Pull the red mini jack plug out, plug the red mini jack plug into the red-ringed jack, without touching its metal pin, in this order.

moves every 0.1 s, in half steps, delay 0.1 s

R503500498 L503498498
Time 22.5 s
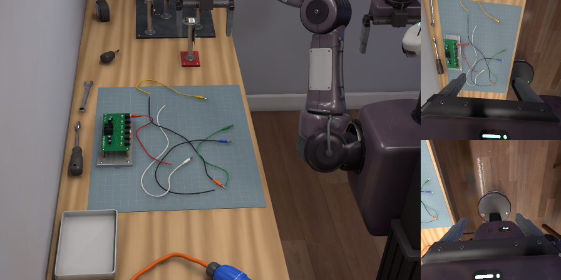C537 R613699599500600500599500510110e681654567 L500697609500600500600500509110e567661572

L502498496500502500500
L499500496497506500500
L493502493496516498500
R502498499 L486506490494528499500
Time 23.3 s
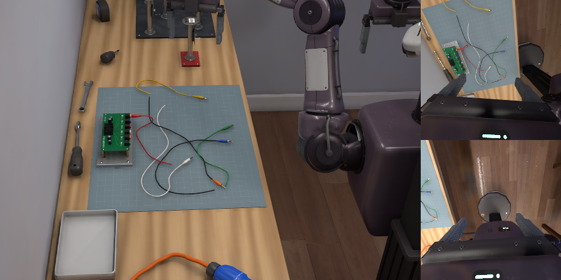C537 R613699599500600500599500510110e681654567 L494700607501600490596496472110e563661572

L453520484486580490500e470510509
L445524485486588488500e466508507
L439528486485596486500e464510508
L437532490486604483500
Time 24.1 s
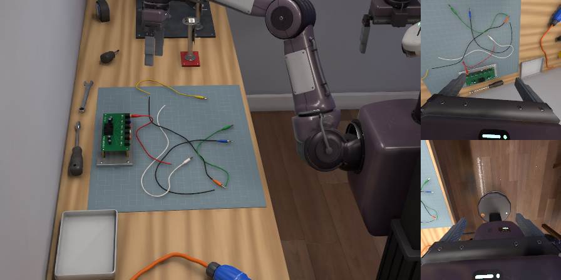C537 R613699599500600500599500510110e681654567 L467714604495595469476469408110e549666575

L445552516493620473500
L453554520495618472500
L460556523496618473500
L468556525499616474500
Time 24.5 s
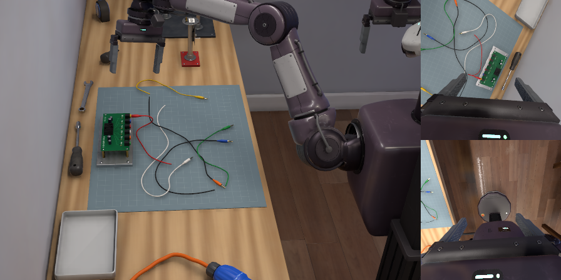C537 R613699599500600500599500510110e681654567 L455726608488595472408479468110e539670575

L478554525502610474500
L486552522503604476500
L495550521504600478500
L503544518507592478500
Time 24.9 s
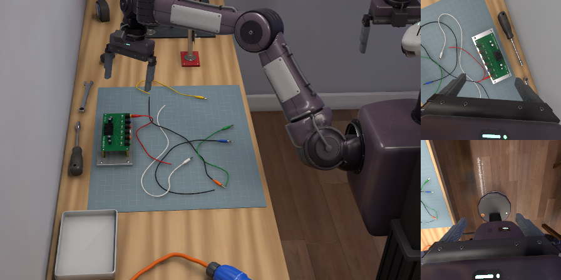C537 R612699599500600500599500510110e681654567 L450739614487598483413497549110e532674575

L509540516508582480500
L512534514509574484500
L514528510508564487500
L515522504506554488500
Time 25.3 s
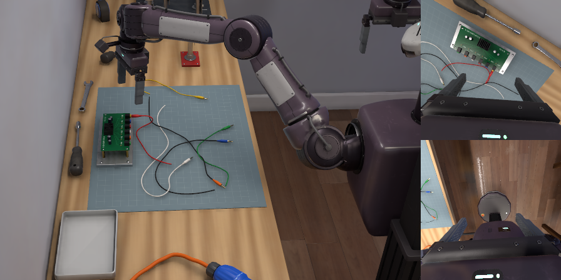C537 R612699599500600500599500510110e681654567 L451748617494600494458503591110e526678574

L514516502506544491500
L511512502505532494500
L507506500504520495500
L506502498503510498500
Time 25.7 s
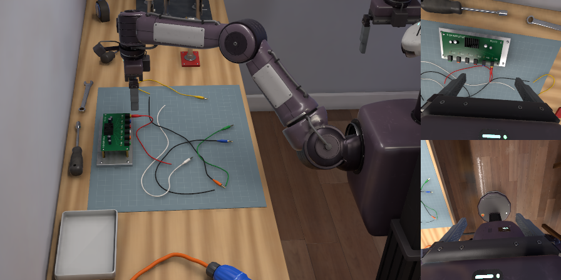C537 R613699599500600500599500510110e681654567 L453752618499600499488501599110e523681573

hold
L503498498500500500500
hold
hold
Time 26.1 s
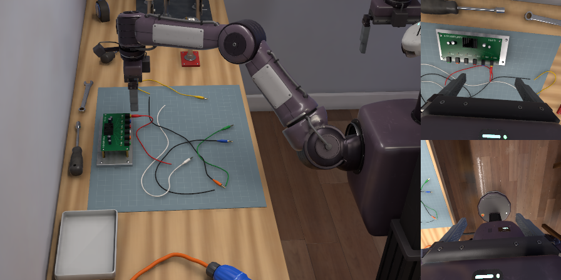C537 R613699599500600500599500510110e681654567 L454752618500600500490500600110e523681573

L503498498
hold
L505494497
L507494495
hold
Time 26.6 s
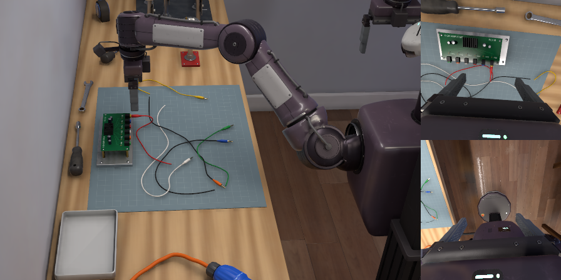C537 R612699599500600500599500510110e681654567 L454752618500600500490500600110e523681573

hold
L502500499500500500460
L502514499500500500460
L503528500500500500460
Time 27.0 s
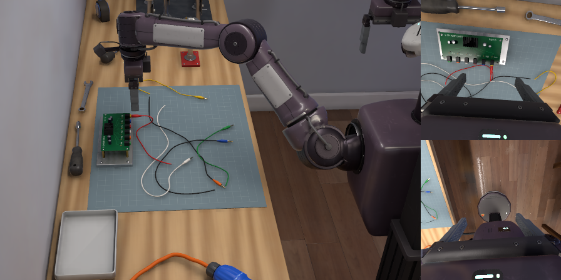C537 R613699599500600500599500510110e681654567 L454752618500600500490500600110e523681573

L503544500
L503554500500500500460
L503552498500502500460
L503542498501502502460
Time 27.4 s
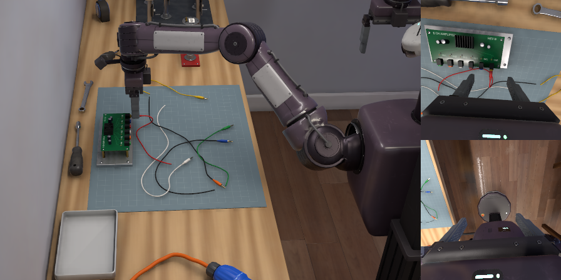C537 R613699599500600500599500510110e681654567 L454763619500600500490500600066e523684577

L503530498501500502466
L503520498
L503510498
hold
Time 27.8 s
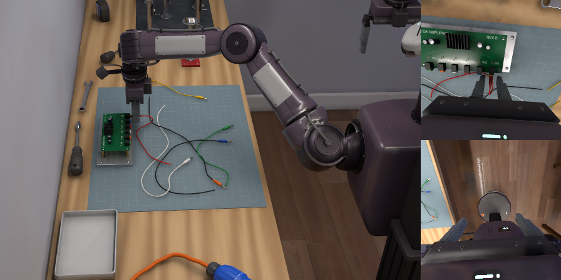C537 R613699599500600500599500510110e681654567 L454770619500600500491500600025e524687581

hold
L502498499500500500494
hold
L502498496
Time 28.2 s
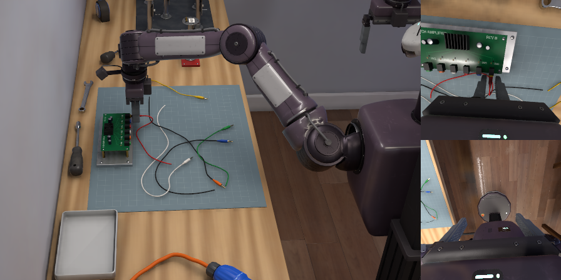C537 R613699599500600500599500510110e681654567 L454770619500600500491500600019e524687581

hold
L503496498500500500481
hold
hold
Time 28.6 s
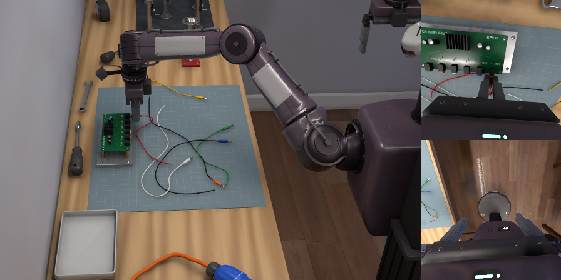C537 R613699599500600500599500510110e681654567 L454770619500600500491500600007e524687581

hold
L506498498
L509498499
L517498500e507492500
L524498500
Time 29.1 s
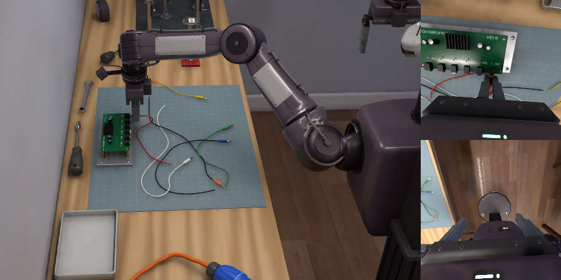C537 R612699599500600500599500510110e681654567 L454770619500600500490500600007e524687581

L529498499
L524498500
R500500497 L514498500
L506498498
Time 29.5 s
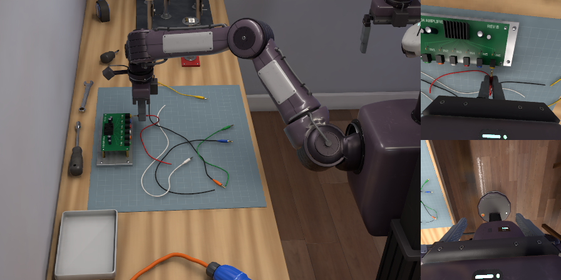C537 R613699599500600500600500510110e682654567 L459770619500600500491500600007e528684582

hold
R503498498
hold
hold
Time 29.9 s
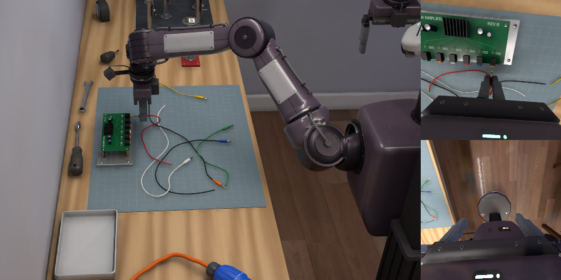C537 R612699599500600500599500510110e682654567 L459770619500600500491500600007e529684582

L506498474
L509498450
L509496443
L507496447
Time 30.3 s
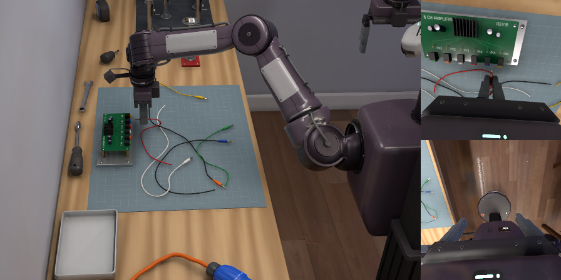C537 R612699599500600500599500510110e682654567 L460770614500600500491500600007e531682583

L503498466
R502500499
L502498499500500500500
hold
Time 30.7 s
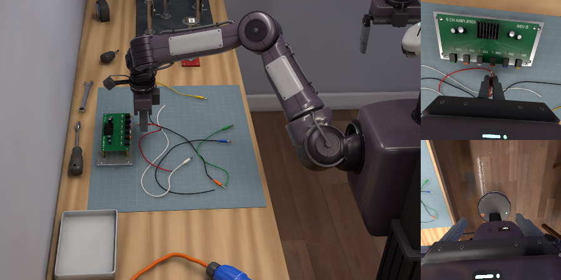C537 R613699599500600500599500510110e682654567 L460770607500600500491500600007e533681583

L502498496
L499502496
L495506496
L492504499
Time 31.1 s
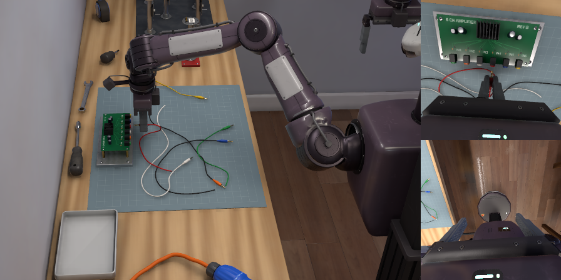C537 R613699599500600500599500510110e682654567 L460770607500600500491500600007e533681583

L491500497
L491498497
L491498497
hold
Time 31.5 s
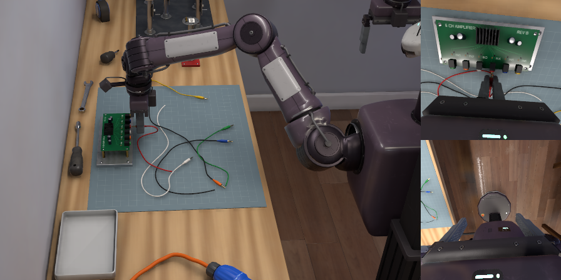C537 R612699599500600500599500510110e682654567 L458771606500600500491500600007e530682582

hold
hold
L491498497
L485498496
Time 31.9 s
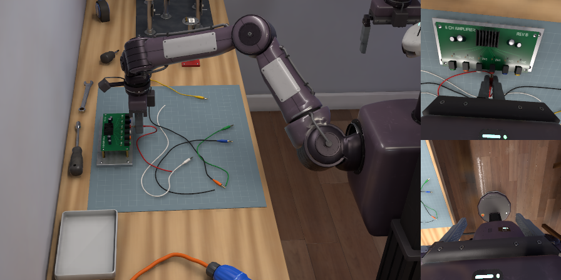C537 R613699599500600500599500510110e682654567 L457771606500600500491500600007e530682582

L485498496
L483498497
L482498495
L486498498
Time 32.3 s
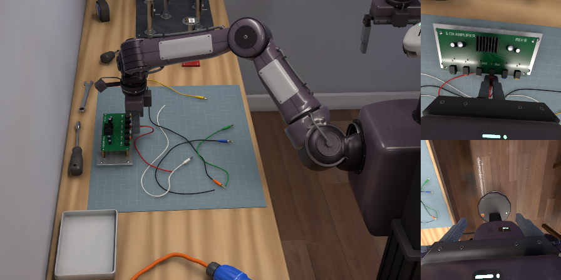C537 R613699599500600500599500510110e681654567 L455771606501600500491500600007e527684581

hold
hold
hold
L496498498
L503498498
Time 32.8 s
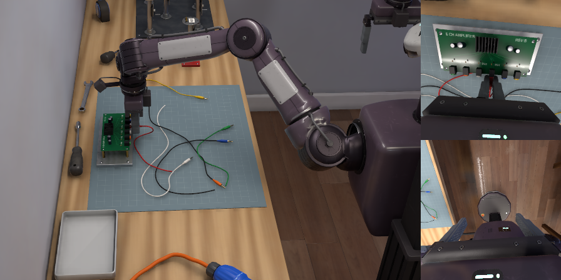C537 R613699599500600500599500510110e681654567 L455771606501600500491500600007e526684580

L505498497
hold
hold
R505498497
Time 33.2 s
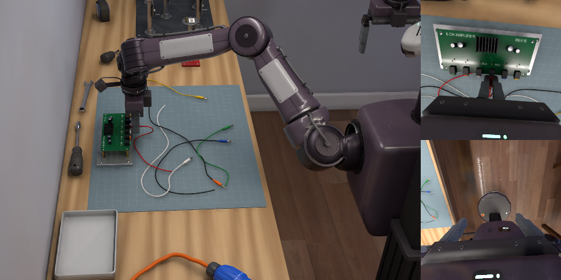C537 R612699599500600500599500510110e681654567 L455771606500600500491500600007e528683581

L503498498500500500520
R503500498
hold
L503498498
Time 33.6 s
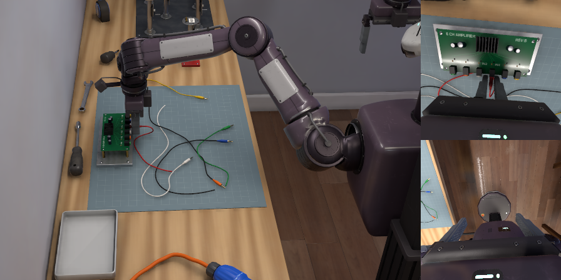C537 R612699599500600500599500510110e682654567 L455771606500600500491500600021e528683581

hold
hold
L503494498
L503476498
L502454499
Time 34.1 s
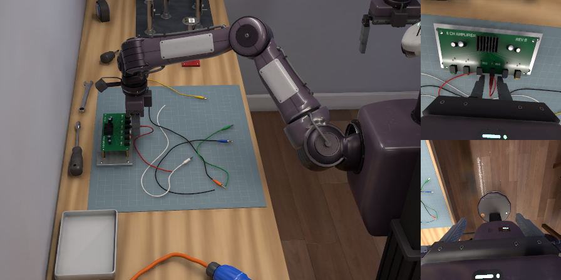C537 R612699599500600500599500510110e681654567 L455771606500600500491500600027e528683581

R505498497 L502430499
L503416498
L503420498
L502436499
